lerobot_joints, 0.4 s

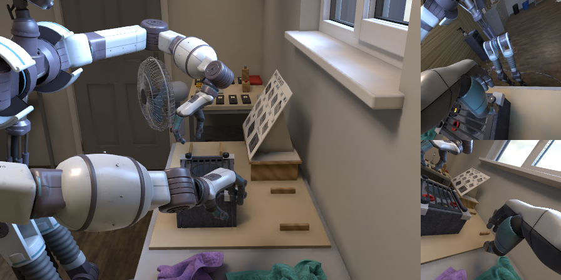R joints 88 76 -99 113 130 -11 -55, 632 -268 1035, 31 35 -88, 59 66 47, 36, tips 21 29 153, 34 86 155, 9 86 154. L joints 107 53 -108 108 129 -81 -101, 498 193 1060, -3 -1 -100, 84 54 -3, 48, tips 21 -24 153, 34 -92 154, 9 -92 154. Torso joints 551. Base. Camera 606 -1193 1588, -2 93 -37, 100 1 -3
{"right_j1.pos": 87.8, "right_j2.pos": 76.2, "right_j3.pos": -98.9, "right_j4.pos": 112.8, "right_j5.pos": 129.7, "right_j6.pos": -10.7, "right_j7.pos": -55.0, "right_grip.pos": 31, "right_thumb_x.pos": 21.0, "right_thumb_y.pos": 29.5, "right_thumb_z.pos": 153.0, "right_index_x.pos": 33.6, "right_index_y.pos": 86.3, "right_index_z.pos": 154.8, "right_middle_x.pos": 9.2, "right_middle_y.pos": 86.1, "right_middle_z.pos": 154.4, "left_j1.pos": 107.0, "left_j2.pos": 52.6, "left_j3.pos": -108.4, "left_j4.pos": 107.9, "left_j5.pos": 128.6, "left_j6.pos": -80.6, "left_j7.pos": -100.8, "left_grip.pos": 40, "left_thumb_x.pos": 21.3, "left_thumb_y.pos": -24.1, "left_thumb_z.pos": 152.9, "left_index_x.pos": 33.7, "left_index_y.pos": -92.1, "left_index_z.pos": 154.3, "left_middle_x.pos": 9.1, "left_middle_y.pos": -92.3, "left_middle_z.pos": 154.4, "t1.pos": 551.3, "forward.pos": 0.0, "left.pos": 0.0, "turn_left.pos": 0.0}

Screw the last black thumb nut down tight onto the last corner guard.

{"right_j1.pos": 87.8, "right_j2.pos": 76.2, "right_j3.pos": -98.7, "right_j4.pos": 112.7, "right_j5.pos": 129.9, "right_j6.pos": -10.9, "right_j7.pos": -55.2, "right_grip.pos": 31, "right_thumb_x.pos": 21.2, "right_thumb_y.pos": 28.8, "right_thumb_z.pos": 153.2, "right_index_x.pos": 33.8, "right_index_y.pos": 87.1, "right_index_z.pos": 154.8, "right_middle_x.pos": 9.2, "right_middle_y.pos": 86.6, "right_middle_z.pos": 155.1, "left_j1.pos": 112.4, "left_j2.pos": 67.0, "left_j3.pos": -109.8, "left_j4.pos": 109.9, "left_j5.pos": 130.3, "left_j6.pos": -76.1, "left_j7.pos": -88.8, "left_grip.pos": 51, "left_thumb_x.pos": 21.4, "left_thumb_y.pos": -17.7, "left_thumb_z.pos": 152.9, "left_index_x.pos": 33.7, "left_index_y.pos": -98.1, "left_index_z.pos": 154.3, "left_middle_x.pos": 9.1, "left_middle_y.pos": -98.4, "left_middle_z.pos": 154.3, "t1.pos": 550.4, "forward.pos": 0.0, "left.pos": 0.2, "turn_left.pos": 0.0}
